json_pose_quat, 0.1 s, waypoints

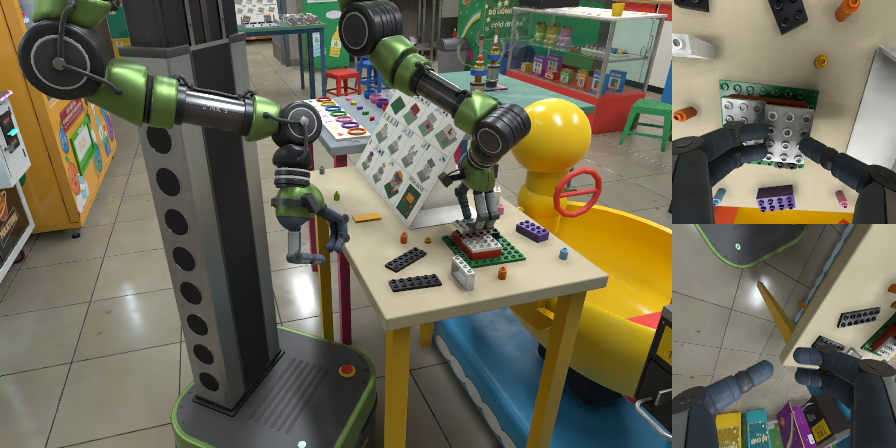R 260 -152 84, 40 15 -90, 28 92 28, 19, tips 0 -19 130, 12 17 131, -12 17 131. L 455 130 51, 0 0 -100, -62 78 0, 29, tips 0 23 130, 12 -23 131, -12 -23 131. Base. Camera 605 -820 542, -39 80 -46, 90 43 -3
{"right": {"position": [0.260, -0.152, 0.084], "rotation": [0.189, 0.168, 0.961, 0.110], "gripper": 0.019, "thumb": [0.000, -0.019, 0.130], "index": [0.012, 0.017, 0.131], "middle": [-0.012, 0.017, 0.131]}, "left": {"position": [0.455, 0.130, 0.051], "rotation": [0.000, -0.330, 0.944, -0.002], "gripper": 0.029, "thumb": [0.000, 0.023, 0.130], "index": [0.012, -0.023, 0.131], "middle": [-0.012, -0.023, 0.131]}, "base": [0.000, 0.000, 0.000]}

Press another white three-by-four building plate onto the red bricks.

{"right": {"gripper": 0.018, "thumb": [0.000, -0.019, 0.129]}, "left": {"position": [0.457, 0.129, 0.038], "rotation": [-0.002, -0.333, 0.943, 0.001], "gripper": 0.014, "thumb": [0.000, 0.014, 0.126], "index": [0.012, -0.016, 0.128], "middle": [-0.012, -0.016, 0.128]}}
